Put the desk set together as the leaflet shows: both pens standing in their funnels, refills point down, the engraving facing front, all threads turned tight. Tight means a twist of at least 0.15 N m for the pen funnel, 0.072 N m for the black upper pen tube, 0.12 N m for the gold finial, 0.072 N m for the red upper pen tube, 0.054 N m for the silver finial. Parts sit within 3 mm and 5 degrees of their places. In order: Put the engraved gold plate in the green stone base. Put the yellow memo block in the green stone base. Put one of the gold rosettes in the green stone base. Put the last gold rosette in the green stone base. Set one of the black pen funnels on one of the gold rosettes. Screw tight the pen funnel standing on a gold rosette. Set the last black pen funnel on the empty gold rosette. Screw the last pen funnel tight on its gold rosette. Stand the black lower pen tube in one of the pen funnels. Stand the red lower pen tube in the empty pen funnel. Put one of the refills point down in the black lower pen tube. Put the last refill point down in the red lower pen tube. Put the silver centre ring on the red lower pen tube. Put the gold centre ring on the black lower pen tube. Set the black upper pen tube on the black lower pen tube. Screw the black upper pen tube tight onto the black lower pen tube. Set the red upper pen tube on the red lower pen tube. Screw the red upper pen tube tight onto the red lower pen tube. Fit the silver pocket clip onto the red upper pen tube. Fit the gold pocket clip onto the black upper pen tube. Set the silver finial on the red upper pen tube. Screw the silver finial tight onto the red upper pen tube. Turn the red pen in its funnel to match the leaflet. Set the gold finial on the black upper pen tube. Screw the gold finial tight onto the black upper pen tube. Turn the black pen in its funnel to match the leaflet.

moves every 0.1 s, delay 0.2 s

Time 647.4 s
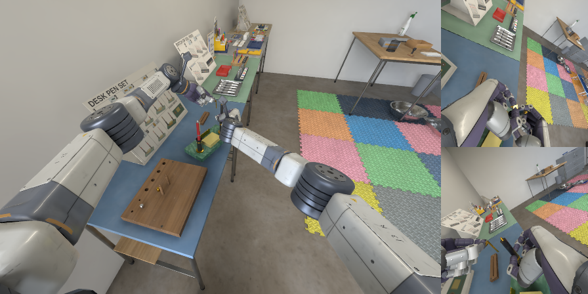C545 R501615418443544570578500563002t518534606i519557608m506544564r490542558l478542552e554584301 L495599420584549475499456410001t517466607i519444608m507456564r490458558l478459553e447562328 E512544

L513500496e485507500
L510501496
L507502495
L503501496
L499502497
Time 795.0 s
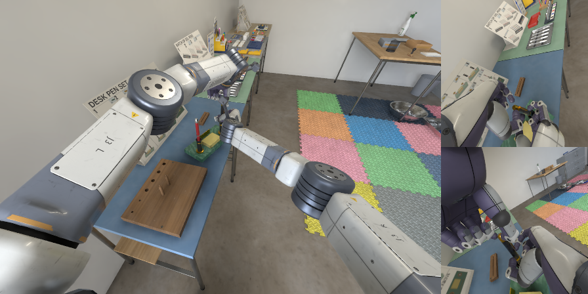C545 R501616418443544569577500563009t518529607i520561608m507544564r490541557l478541552e554584301 L501602417499600498548498412009t518470607i517436608m506457574r491460566l479461560e468547325 E512544

Rm499500506l500499505
Rm499500505
Rr500500502
Rr500500502
R500499499l501500501
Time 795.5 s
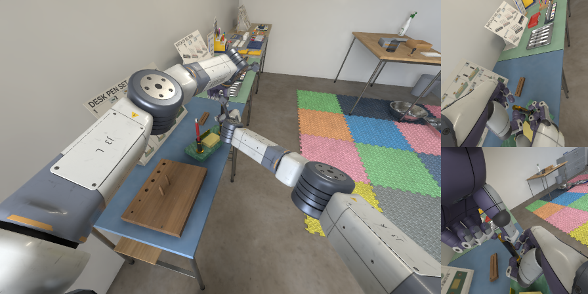C545 R501616418443544569577500563007t518531607i518563608m506543573r491540564l478539558e554584301 L501602417499600498548498412009t518470607i517436608m506457574r491460566l479461560e468547325 E512544

R501499498
Rt500505500i501495500
hold
R500500500i500495500
Rt500498500i500495500
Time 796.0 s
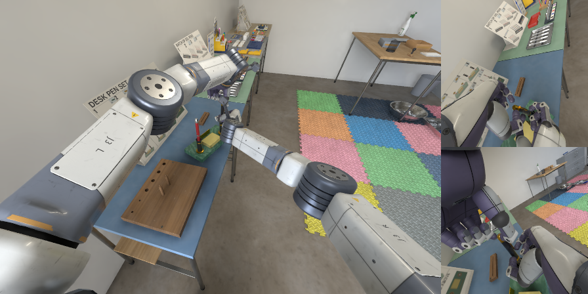C545 R501615417443544569577500563005t518533607i518561608m506543574r491540566l479539559e555584301 L501602417499600498548498412009t518470607i517436608m506457574r491460566l479461560e468547325 E512544

Rt500499499i500498499
Rt501503497i501496497m500500498r499500498l500501499
Rt501509495i501494495m500500497r500500497l500500497
Ri501493496
Rt500510495i501492496m500500497r500500497l501500497
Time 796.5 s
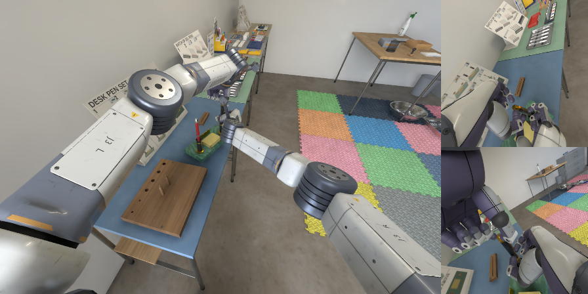C545 R501615417443544569577500563002t518533606i519557607m506543574r490540566l479539559e555584301 L501602417499600498548498412009t518470607i517436608m506457574r491460566l479461560e468547325 E512544

Rm500500497r500500497l501501497
Rm500500497
Rm500500497r500500497l500500498
Ri502491496m500500497l500500498
Rt502517490i503485491m500500497r500501497l500501498
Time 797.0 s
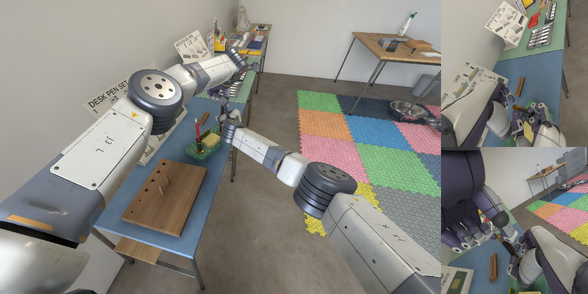C545 R501615417443544569577500563002t518534606i518557607m506544568r490540561l479540554e555584301 L501602417499600498548498412009t518470607i517436608m506457574r491460566l479461560e468547325 E512544

Rt503525483i505477484m500501498
Rt504528479i506475479m500501498l500501499
Rt504529478i506474479r499501499l500501499
Rt504530477m500501498r499501499
R500500500l500501499
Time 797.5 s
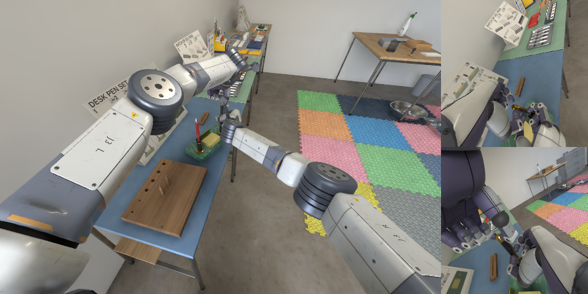C545 R501615417443544569577500563002t518534607i519557608m506544564r491541558l479541552e555584301 L501602417499600498548498412009t518470607i517436608m506457574r491460566l479461560e468547325 E512544

Rr500501499
hold
hold
hold
L500500501t500496500i501505500
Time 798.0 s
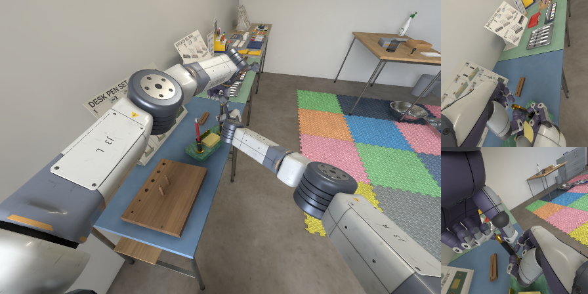C545 R501615417443544569577500563002t518534608i519557608m506545563r490543557l478542551e555584301 L501602417499600498548498412009t518470607i517436608m506457574r491460566l479461560e468547325 E512544

L500500501499499499500
Lt500496500i501505500
Li500506500
Li500505500
Rt503530474r500501499 Lt501498498i501505497
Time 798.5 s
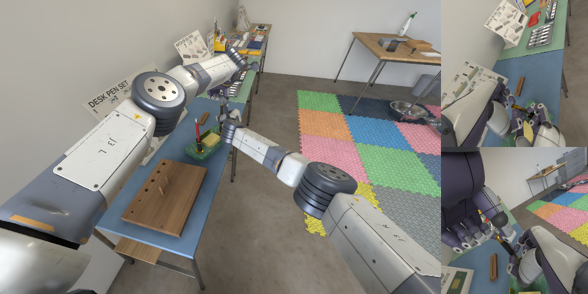C545 R501615417443544569577500563002t519534608i519557608m506545563r490543556l478542551e555584301 L501602417500600497549497413003t518466607i519440608m506457574r491460566l479461560e470548325 E512544

Lt502486491i503514490m500500498r499499498l500500498
Lt503476483i505522481m500500497r500500497
Lt503474481i505524479m500500497l501500497
Lt503476484i505524482m500500497r500500497l501499497
L500500501500503500500t502480487i504521485m500500497r500500497
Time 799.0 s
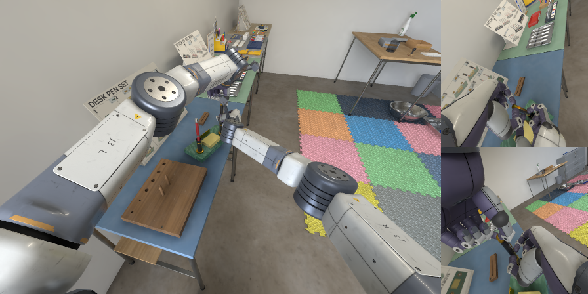C545 R501615417443544569577500563002t519535608i518557608m506545563r490543556l478542551e555584301 L501602417500600497549497413001t519465606i519443608m506457572r490459564l479461558e470548325 E512544

L500500501500517500500t500484491i503517489m500500497l500500498
L500500501500531499500t499487493i503514491m500500497r500500497l500500498
L499500501500534499500t500485491i504516489m500500497l500500498
L500500501500530499500t500482488i504519486m500500497r500499497l500499498e469497502
L502500500500527498500t501481488i505520486m500500497l500499498
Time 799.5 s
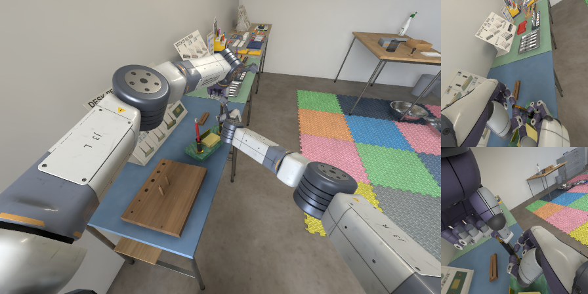C545 R501615417443544569577500563001t519535608i518557608m506545563r490543556l478542551e555584301 L501602417499600497527497404000t519465606i519443609m506457567r490460560l479460555e459545326 E512544

L501500500500526498500t500485491i504516489m500500497r500499498l500499498
L500500500500526499500t499487493i503514491m500499498r499499498
L500500501500526499500l500499499
L500500500500525499500m500498499r499499499
L501500500500525499500
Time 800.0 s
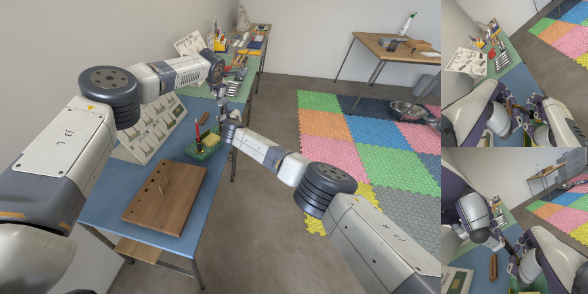C545 R501615417443544569577500563001t519535608i518557608m506545563r490543556l478542551e555584301 L501602417499600497471497404000t519465606i518443609m506456563r490459556l478459551e446548328 E512544

L500500500500526499500
L500500500500525499500
L501500500500517500500
L501500500500508500500
Li503516489m500500501r500499500
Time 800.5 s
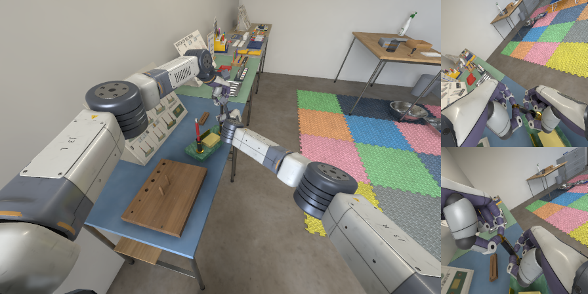C545 R501615417443544569577500563001t519535608i518557608m506545563r490543556l478542551e555584301 L501602417500600497432498427001t519465606i518443609m506455562r490458556l478458551e452554328 E512544

Lt499488493i503515490
hold
Rt502529473i506474480
hold
Lt500492496i502509494
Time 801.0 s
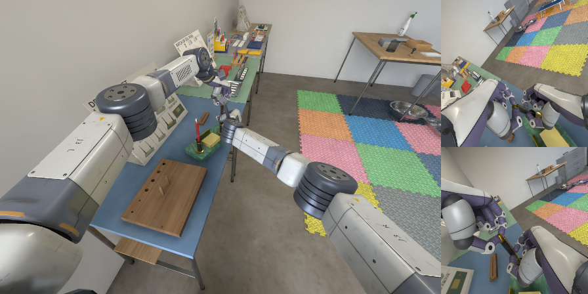C545 R501615417443544569577500563001t519535608i518557608m506545563r490543556l478542551e555584301 L501602417500600497429498430001t519465606i519443609m506454563r490457556l478458551e453554328 E512544

L500500499500499500500t500499499i500502499
Lt500502500i500498500
Lt500504501i499496500
L500500501500499500500t500506501i499493499m500501502r500501501l500501501
Lt499505500i499494499m500501505r500503503
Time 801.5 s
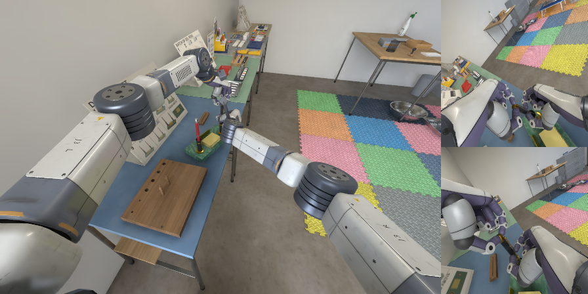C545 R501615417443544569577500563001t519535608i519557608m506545563r490543556l478542551e555584301 L501602417500600497430498429003t519466606i519442609m506454563r490457556l478458551e451554328 E512544

L499500501500494500500t499501499i499497499m500500506r500502506l501502505
L499500500500481501500m500500506r500501504l501501504e482488500
L499500500500469501500t500498500m500500506r500500503
L499501499500463501500m500501505r500500502l501501503
L500501499500460501500t500496500i501505500m500501504r500500505l500501504
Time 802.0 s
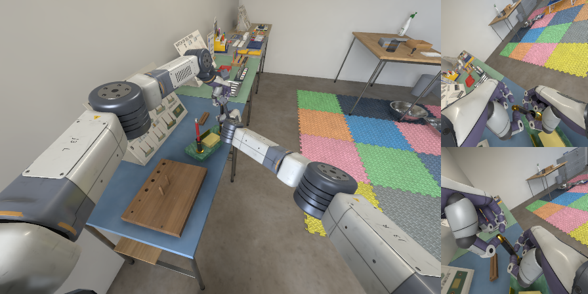C545 R501615417443544569577500563001t518535608i519557609m506545563r490543556l478542551e555584301 L501601417499600497445497417010t518470606i518436608m506455570r490460561l479460555e447549328 E512544

L500501500500459501500t500496500
L500500500500458501500l500500502e532490497
L500499500500458501500t500498500i500505500
L501499500500461501500t500503500i500505500
L501501499500474501500i500505500
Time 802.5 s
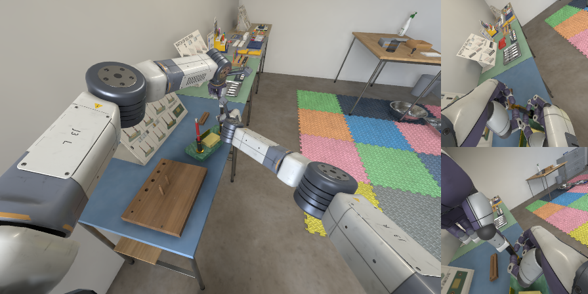C545 R501615417443544569577500563001t518535608i519557609m506545563r490543556l478542551e555584301 L500602417500600497508497400004t518467606i519440608m506457574r490460566l478461559e453544327 E512544

Lt501497498i501503498
Lt502484492i503513491m500500497r500500498l500499498
L499501500499501500500t503474485i505521483r500500497l501500497
L500501500t503473482i506524479m500500497
Lt504473481i507526478m500500497r500500497l501499497
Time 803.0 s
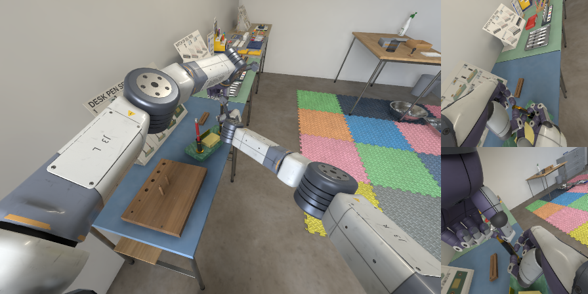C545 R501615417443544569577500563001t518535608i519558609m506545563r490543556l478542551e555584301 L501601417500600498545498411001t518466606i519443608m506457573r490460565l478461559e467547325 E512544

Lt504472480m500500497r500500497l501499498
Li507527477m500500497l500500498
L500502501500501500500m500500497r500500497l500500498
L500502501500510500500
L500502501500521500500i507527476m500500497r500499497l500499498
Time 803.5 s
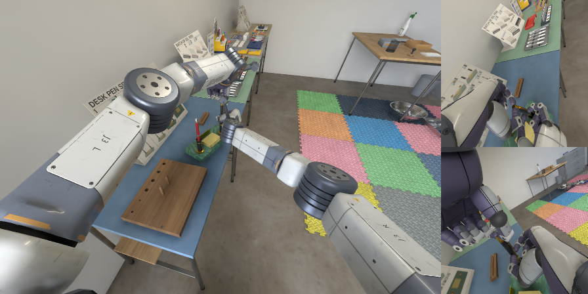C545 R501615417443544569577500563001t517535608i519558609m506545563r490543556l478542551e555584301 L501601417500600497544498410000t518465606i518443609m506456569r490460561l479460555e467546325 E512544

L500502501500527499500
L500502501500527499500t503473480m500500497r500499498l500499498e471494503
L501502501500521499500
L501502501500514499500
L500502501500511499500m500499499r500499499l500499499
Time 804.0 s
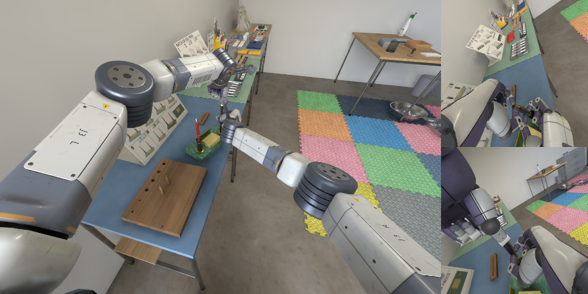C545 R501615417443544569577500563001t518535608i519558609m506545563r490543556l478542551e555584301 L501601417499600498507498400000t518465606i518443609m507456564r490459557l478459552e453543327 E512544

L500502501500510500500
L500502501500509500500
L500502501499510500500r499499499
L501502501499516499500
L501502501500523499500
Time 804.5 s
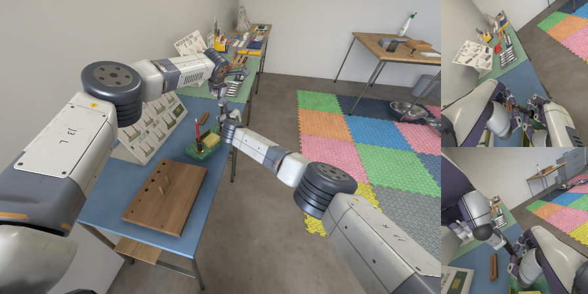C545 R501615417443544569577500563001t518535608i519557609m506545563r490543556l478542551e555584301 L501601417499600498488498401001t518465606i518442609m507455563r490458556l478458551e449545328 E512544

L500502501500527499500
L500502501500529499500
L501502501500529499500
L501502501500527499500
L501502500500518499500
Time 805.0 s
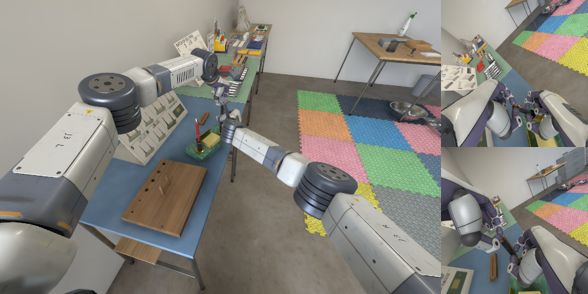C545 R501615417443544570578500563001t518535608i519557608m506545563r490543556l478542551e555584301 L501601417499600497446497416001t519465606i518442609m507455563r490457556l478458551e448551328 E512544

hold
hold
hold
Lt500484490i504518488
Lt500498499i500502499
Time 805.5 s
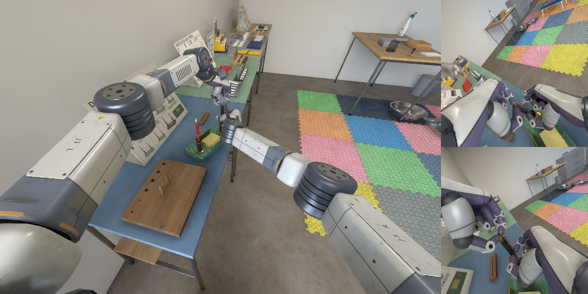C545 R501615417443544570578500563001t519535608i519557608m506545563r490543556l478542551e555584301 L501601418500600497430498429001t520465606i518442609m507455563r490457556l478458551e452553328 E512544

Lt500502500i500498500
Lt500504501i500496500
Lt499509500i499490500m500501502r500501502l500501501
Lt498509500i499492499m500501506r500501504l500502504
Lt498504500i499495499l501503504
